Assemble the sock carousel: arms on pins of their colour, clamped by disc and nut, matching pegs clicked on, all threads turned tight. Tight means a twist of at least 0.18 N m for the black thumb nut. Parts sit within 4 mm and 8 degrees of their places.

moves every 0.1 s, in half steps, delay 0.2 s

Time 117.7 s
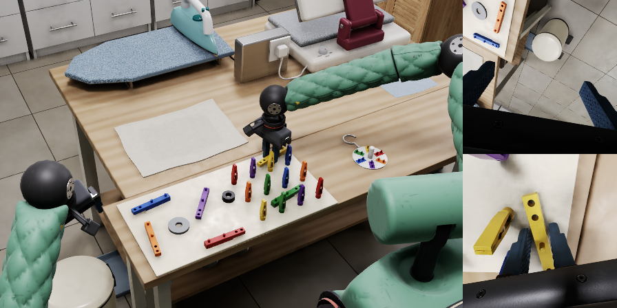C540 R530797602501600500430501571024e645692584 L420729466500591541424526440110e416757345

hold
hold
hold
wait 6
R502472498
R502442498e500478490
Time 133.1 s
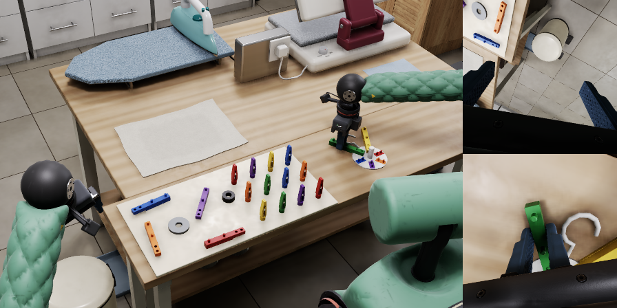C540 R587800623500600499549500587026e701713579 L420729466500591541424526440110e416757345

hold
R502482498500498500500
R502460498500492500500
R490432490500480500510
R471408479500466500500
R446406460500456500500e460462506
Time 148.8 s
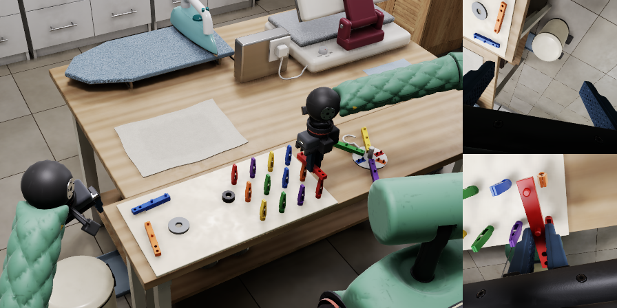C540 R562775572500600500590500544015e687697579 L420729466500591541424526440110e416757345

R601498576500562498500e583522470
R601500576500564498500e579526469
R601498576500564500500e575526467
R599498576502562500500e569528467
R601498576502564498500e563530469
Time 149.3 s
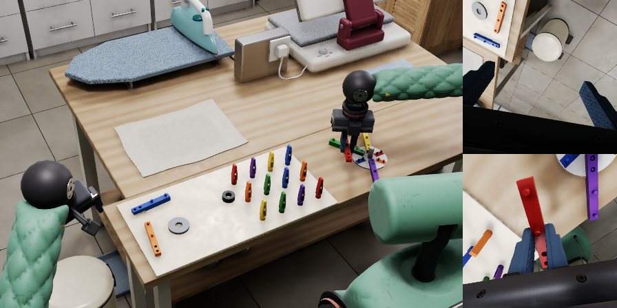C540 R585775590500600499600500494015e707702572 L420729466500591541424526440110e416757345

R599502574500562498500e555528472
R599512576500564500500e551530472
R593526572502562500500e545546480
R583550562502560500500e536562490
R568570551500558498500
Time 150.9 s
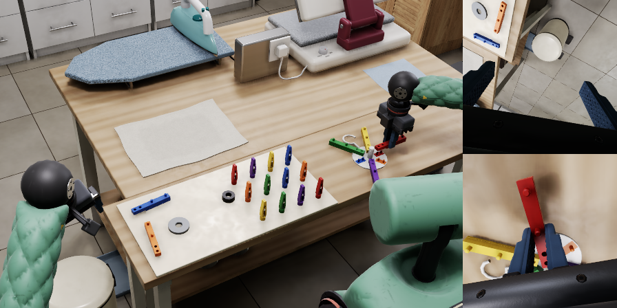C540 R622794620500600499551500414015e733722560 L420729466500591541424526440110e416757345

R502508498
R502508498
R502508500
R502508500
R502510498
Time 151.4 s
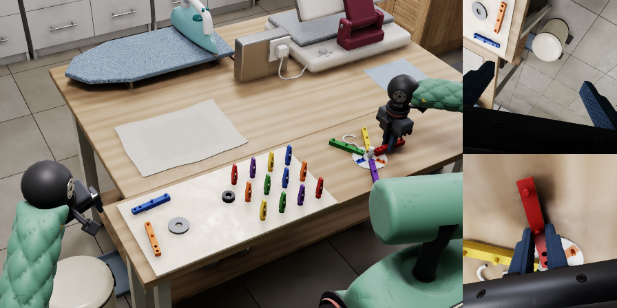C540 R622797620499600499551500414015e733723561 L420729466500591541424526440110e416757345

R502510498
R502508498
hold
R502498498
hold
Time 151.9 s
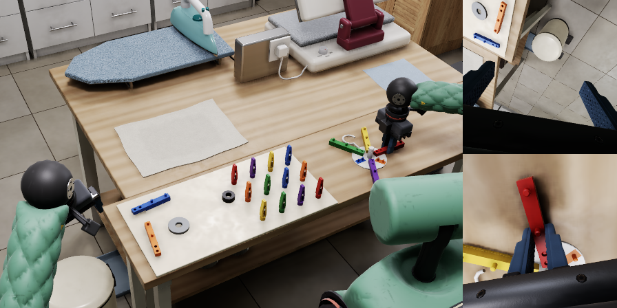C540 R622799620500600499551500414015e733724561 L420729466500591541424526440110e416757345

hold
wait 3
R504498500500500500511
hold
hold
hold
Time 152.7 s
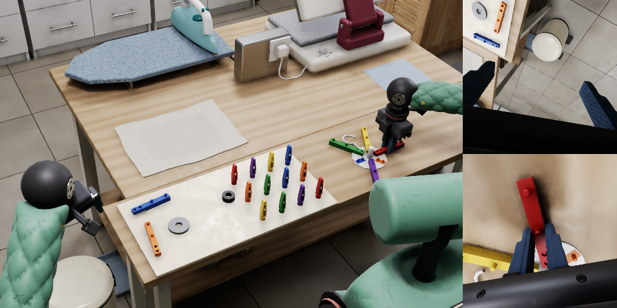C540 R623799620500600499551499414020e733724561 L420729466500591541424526440110e416757345

R500484498500498500500
R500460498500492500500
R488430493500476500510
R465408485500458500500
R435408475500446500500e453452526
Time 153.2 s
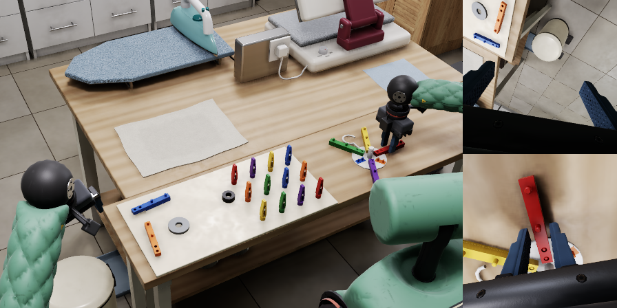C540 R622796620500600499553499415026e733723561 L420729466500591541424526440110e416757345

R408430464500442500500e432446539
R390456457500440500500e420452547
R380476453500438500500e406460554
R378490453500438500500e402468554
R378496451500440502500e396474553
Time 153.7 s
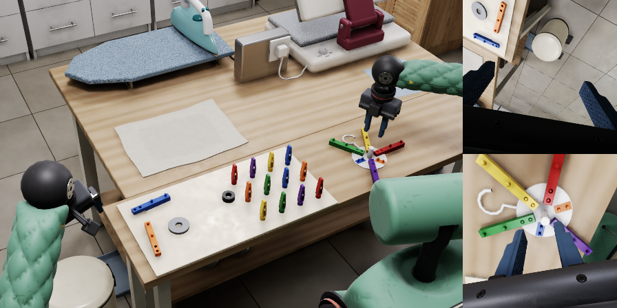C540 R604777613500600499585499448036e721713567 L420729466500591541424526440110e416757345

R380498451500440502500e394480551
R384498453500442502500e392484547
R382498453500440500500e386486545
R382498455500442500500e382486539
R380498453500440502500
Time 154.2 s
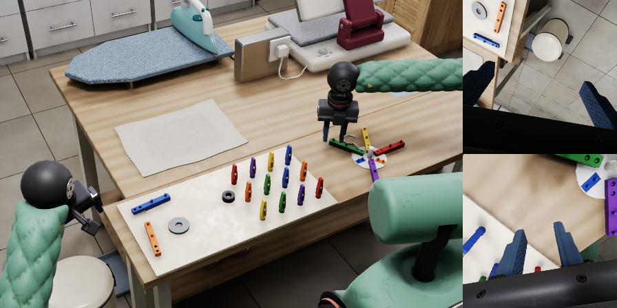C540 R571776600501600499600499501036e695705579 L420729466500591541424526440110e416757345

R380496453500440502500
R382496453500442502500
R382498453500442502500e373502521
R380500453500440502500e369504516
R380496455500440502500e366508510
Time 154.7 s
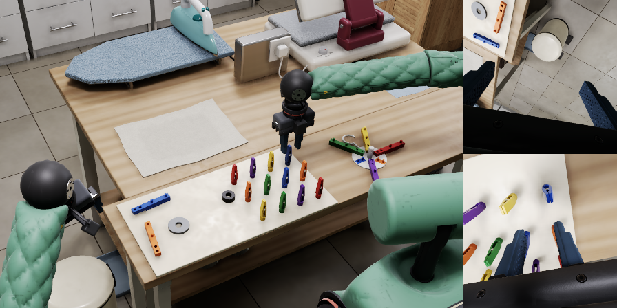C540 R536776586501600500582499557036e658703588 L420729466500591541424526440110e416757345

R382498455500440500500
R380496453500440502500
R382498453500442502500
R382498453500442502500
R380496453500440502500e367520480
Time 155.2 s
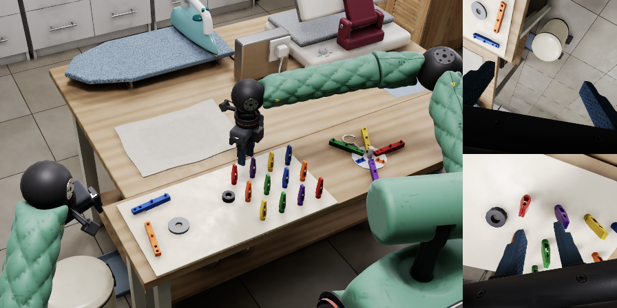C540 R504776574501600500540500592036e625706588 L420729466500591541424526440110e416757345

R380498453500440502500
R380498451500440502500
R382504455500440502500
R386516457500442502500
R390532457500442502500
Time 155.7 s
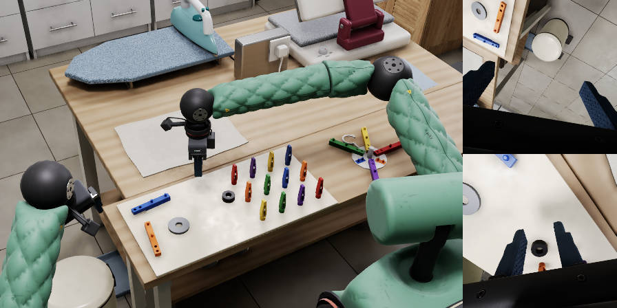C540 R472776561501600500486501599036e593711581 L420729466500591541424526440110e416757345

R412548466502448502500
R451552480502460502500
R480542491500474502500
hold
hold
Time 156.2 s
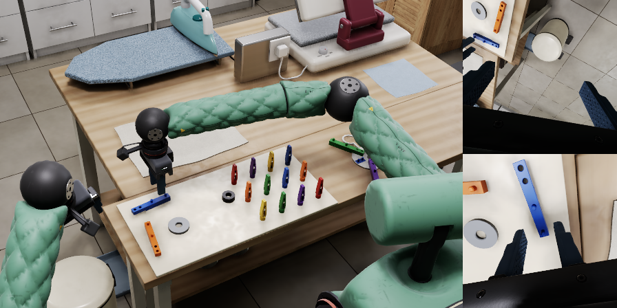C540 R449787552501600500444500583036e574722574 L420729466500591541424526440110e416756346

R504496500502500500500
hold
R502502498
R504510496
R506520496
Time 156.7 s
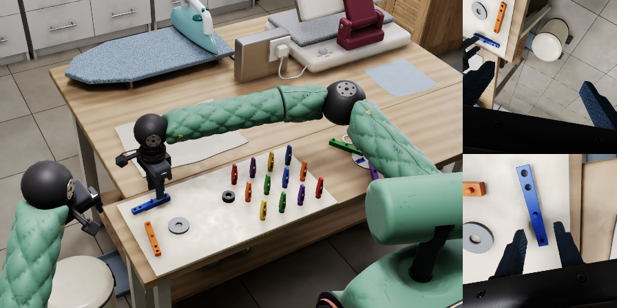C540 R449789552500600500442500581036e574722574 L420729465500591541424526440110e416757345

R504530498
R502532498500500502488
R502526498
R504514498500500500500
R504504498
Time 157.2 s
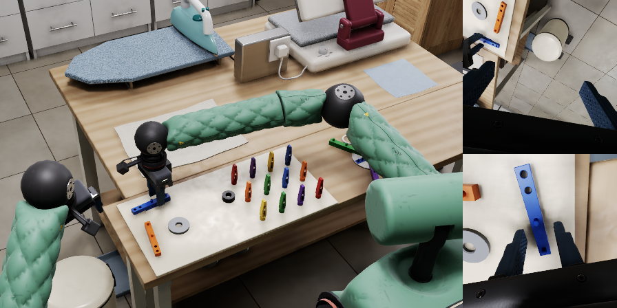C540 R449795552500600500442500581036e574726574 L420729466500591541424526440110e416756345

hold
R502496500500500500476
hold
hold
hold
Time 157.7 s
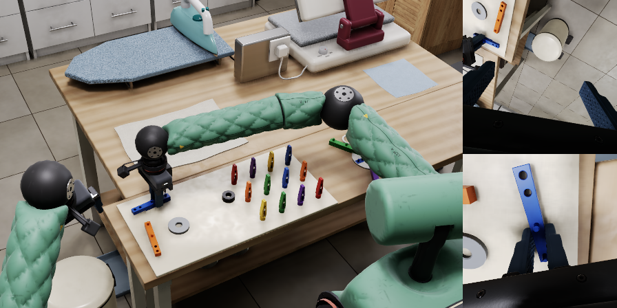C540 R449797551500600500442500581015e574727575 L420729466500591541424526440110e416756345

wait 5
R502496498
hold
hold
hold
R504472500500506500500e488488491
R508446502500516500500
R526418507500538502500
R551408514500558502500
R579418525500566500500
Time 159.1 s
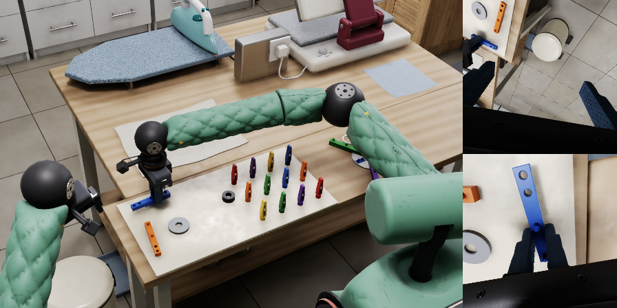C540 R450791552501600500449500586015e576720575 L420729466500591541424526440110e416757345

R601442532500568500500
R614466537498570500500
R618482537498570500500e599468528
R622492539500572498500
R622496537500572498500
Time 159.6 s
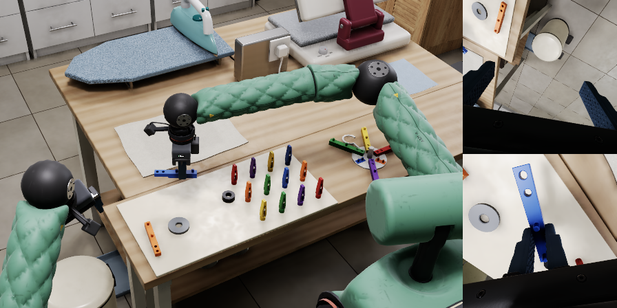C540 R470775559499600500501500600015e595709581 L421729466500591541424526440110e416756345

R622498539498572500500
R622498541500572500500
R622498539500570500500e606484507
R624498539500572498500e606482501
R620496537500570500500e604482496
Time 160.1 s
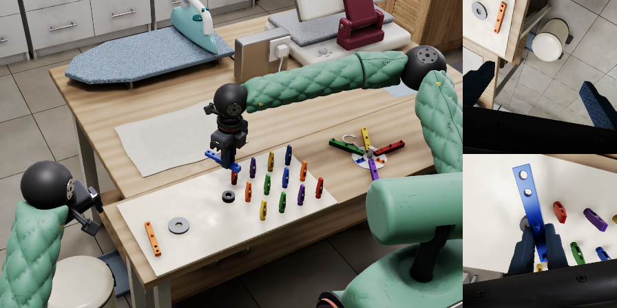C540 R501775569499600500562500579015e626702587 L420729466500591541424526440110e416757345

R620498537500570500500
R622496539500572500500
R618496539498570500500
R622498539498572500500e605496479
R620498537500570498500
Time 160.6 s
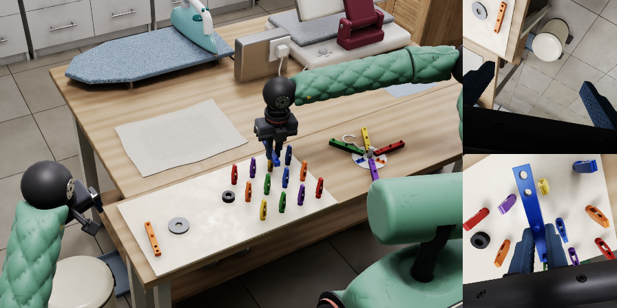C540 R536775581500600501598500519015e664697585 L420729466500591541424526440110e416757345

R620498537500570498500
R622502539500572500500
R620512539500570500500e597518470
R616524537500570500500e589518468
R599548532500570498500
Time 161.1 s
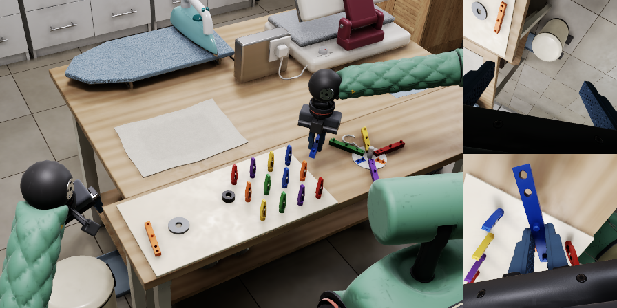C540 R564775591500600500592500461015e688698579 L420729466500591541424526440110e416757345

R579568525500566498500
R547570514500548500500
R520556505500530500500
R506532500
hold
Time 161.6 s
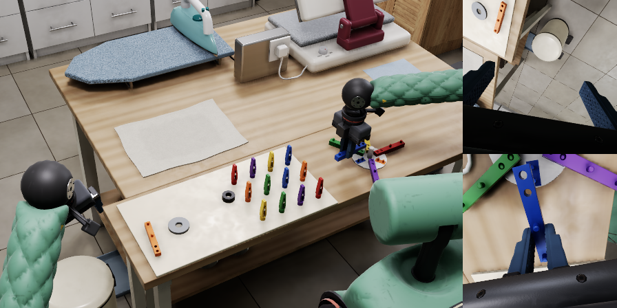C540 R586790599500600500554500416015e707707574 L420729466500591541424526440110e416757345

hold
hold
R502498500
R502502500500502500500
R502508500e488494505
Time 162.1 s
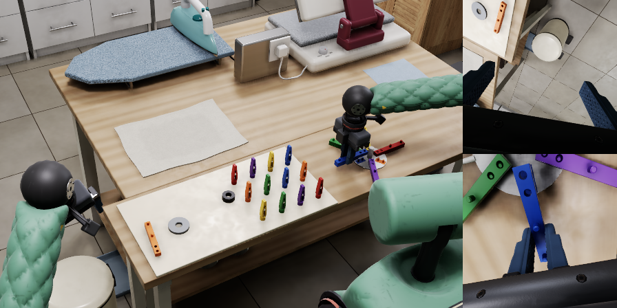C540 R587793599500600500551500414015e707707574 L420729466500591541424526440110e416757345

R502510500e488498507
R500508498
R502510498
R502510500
R502508500
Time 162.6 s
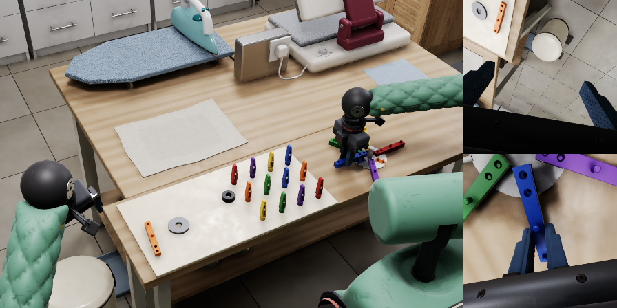C540 R586795599500600500550500413015e706707574 L420729466500591541424526440110e416757345

R502508500
R502508498
R502508498
R502508500
hold
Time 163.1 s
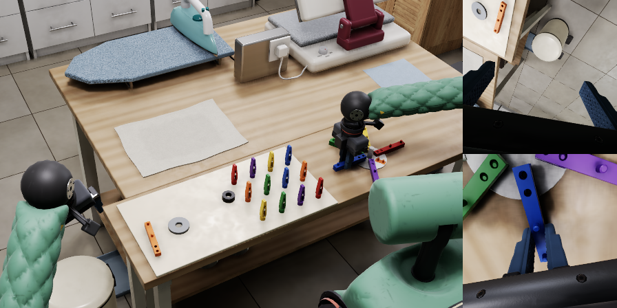C540 R586798599500600500550500413015e706708575 L420729466500591541424526440110e416757345

hold
R502498498
hold
hold
hold
hold
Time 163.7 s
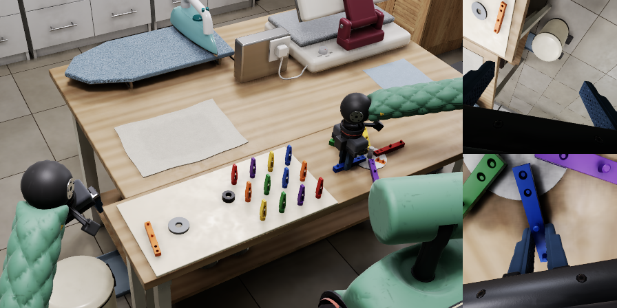C540 R586799599500600500550500413015e706709575 L420729466500591541424526440110e416757345

hold
R504498500500500500511
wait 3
R502484498502494500500
R500462498502486500500
R492434492500466500510
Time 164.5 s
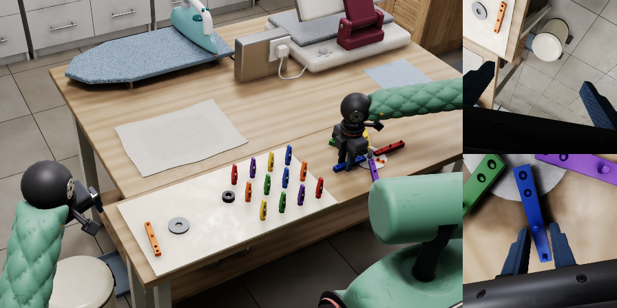C540 R587799599500600500550500414026e706709575 L420729466500591541424526440110e416757345

R475412483500438500500
R451412468500418500500e460466508
R426428453500410500500e435464519
R409452444500410500500e415472530
R401472438500408500500e403484536
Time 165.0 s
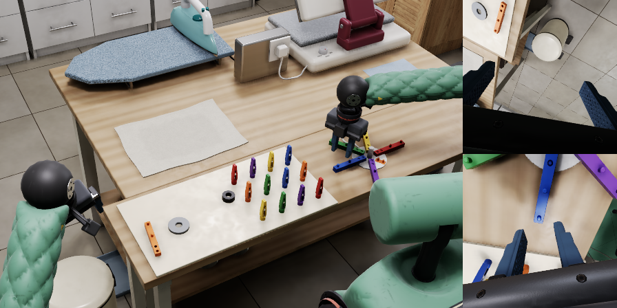C540 R577780593500600501589500455036e700701575 L420729465500591541424526440110e416757345

R399488436500408500500e395490537
R399494436500408500500e389496535
R399496436500410500500e387500533
R397498436498408500500e383506531
R395498436498408500500e381510527
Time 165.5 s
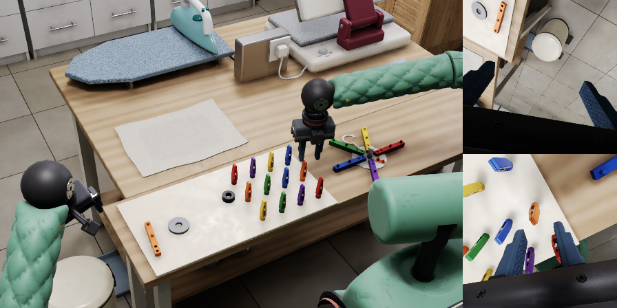C540 R550776576501600501593499536036e674698583 L420729466500591541424526440110e416757345

R397498436500408502500e381516523
R399498436500410502500e381520519
R401496438500410502500e380520513
R399498436500408500500e376520507
R397498436500410500500
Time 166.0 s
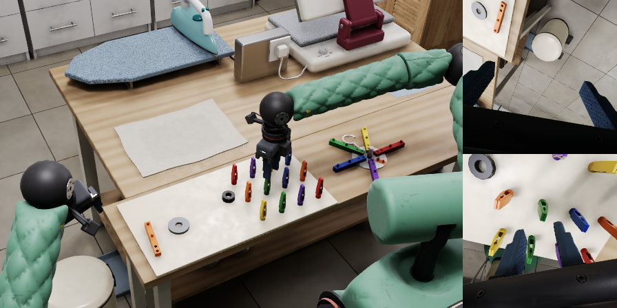C540 R522776559500600500535499594036e644700588 L420729466500591541424526440110e416757345

R397498434500410500500
R397498436500408502500
R399498436500408502500e375532485
R397498436500408500500e375530479
R397496434500408500500e377532473
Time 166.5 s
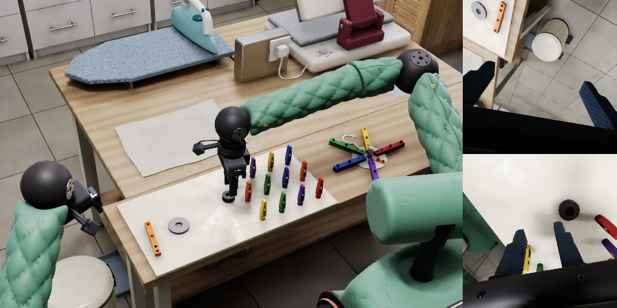C540 R495776542500600501455500589036e613706586 L420729466500591541424526440110e416757345

R399496436500408500500e381538469
R401502438500408500500e382538463
R397506436500406502500e380538455
R403518440500410502500
R409532444500412500500
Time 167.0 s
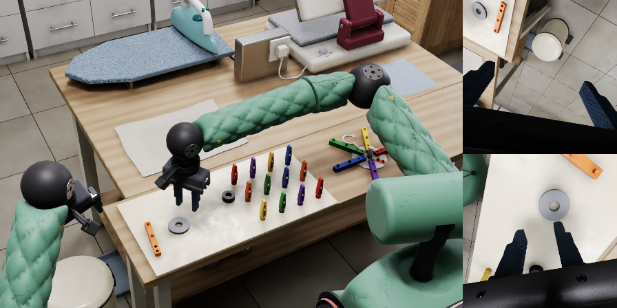C540 R470777527501600500406501533036e588712579 L420729466500591541424526440110e416756345

R428546455500422500500
R459552472500440502500
R485540489500460502500
R498516498
hold
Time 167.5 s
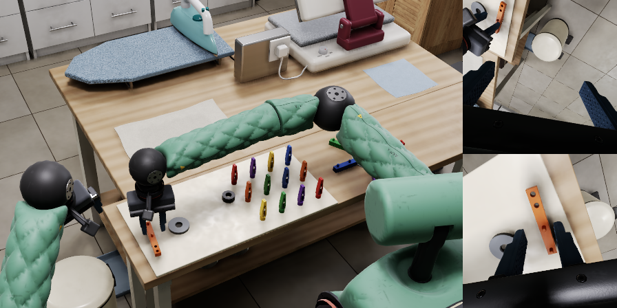C540 R452787515500600500405500467036e567724569 L420729466500591541424526440110e416756346

hold
hold
R502506500
R502516500
R502526498
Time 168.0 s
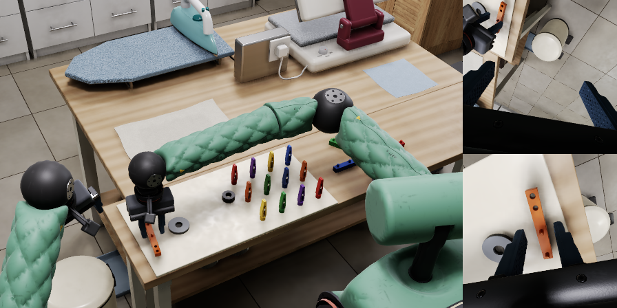C540 R451789515500600500407500464036e566725569 L420729465500591541424526440110e416756345

R502532498500500500488
R502528498
R502520500
R502508500
hold
